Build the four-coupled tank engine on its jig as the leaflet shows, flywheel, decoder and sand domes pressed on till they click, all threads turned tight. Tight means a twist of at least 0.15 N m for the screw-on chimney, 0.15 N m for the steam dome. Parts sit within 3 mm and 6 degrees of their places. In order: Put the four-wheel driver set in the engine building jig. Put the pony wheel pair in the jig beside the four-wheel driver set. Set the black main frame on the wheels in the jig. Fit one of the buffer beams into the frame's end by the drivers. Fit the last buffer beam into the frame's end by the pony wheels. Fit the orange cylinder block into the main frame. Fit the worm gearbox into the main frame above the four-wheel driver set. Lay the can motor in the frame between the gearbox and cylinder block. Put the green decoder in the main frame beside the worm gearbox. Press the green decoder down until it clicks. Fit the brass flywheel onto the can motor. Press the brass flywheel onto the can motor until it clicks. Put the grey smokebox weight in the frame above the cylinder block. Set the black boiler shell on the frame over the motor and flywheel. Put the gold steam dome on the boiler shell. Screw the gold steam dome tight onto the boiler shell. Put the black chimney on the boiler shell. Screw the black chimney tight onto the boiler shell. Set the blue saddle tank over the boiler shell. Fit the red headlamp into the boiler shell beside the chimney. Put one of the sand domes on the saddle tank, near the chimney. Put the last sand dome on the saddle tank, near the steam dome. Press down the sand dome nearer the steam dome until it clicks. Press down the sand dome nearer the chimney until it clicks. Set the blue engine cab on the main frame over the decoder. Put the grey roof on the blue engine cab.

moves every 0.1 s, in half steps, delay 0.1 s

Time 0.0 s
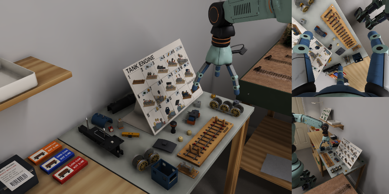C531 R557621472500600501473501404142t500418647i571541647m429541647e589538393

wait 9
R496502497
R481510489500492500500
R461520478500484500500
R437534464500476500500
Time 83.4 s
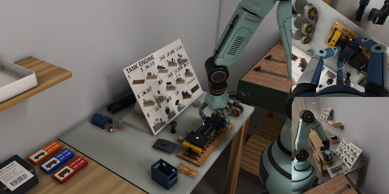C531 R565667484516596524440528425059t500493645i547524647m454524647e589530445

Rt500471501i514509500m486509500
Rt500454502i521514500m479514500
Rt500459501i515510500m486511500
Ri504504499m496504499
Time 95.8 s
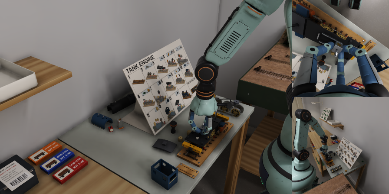C531 R544661457500600502439501421016t500473648i508507646m491507647e592528440

R500500500
hold
hold
hold
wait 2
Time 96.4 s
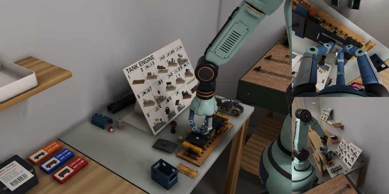C531 R544661457500600502439501421016t500473648i508507646m491507647e593528440

Rt500506498i499497499m501497499
Rt500499500i499500500m501500500
Rt500498500i502501500m498501500
Rt500496500i504502500m496502500
Rt500491499i516508500m484508500
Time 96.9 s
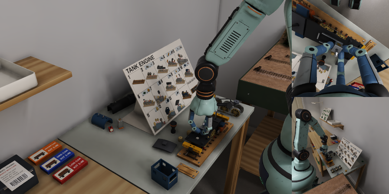C531 R544661457500600502439501421020t500470648i509508646m490508647e593528440

Rt500484499i523511500m477512500
Rt500490499i519509500m481509500
Rt500499499
Rt500505499i506503500m494503500
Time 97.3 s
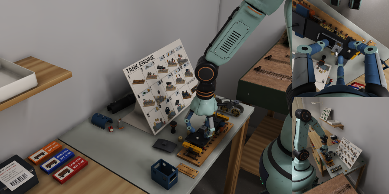C531 R544661457500600502439501421058t500458647i530518646m470518647e593528440

Rt500505500i504501500m496502500
Rm499500500
hold
R500492500i499500500
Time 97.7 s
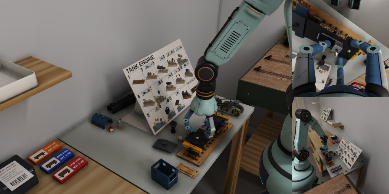C531 R544661457500600502439501421059t500463647i533519646m467519647e593528440

R500476500m501500500
R500460500
R500450500
R498454500
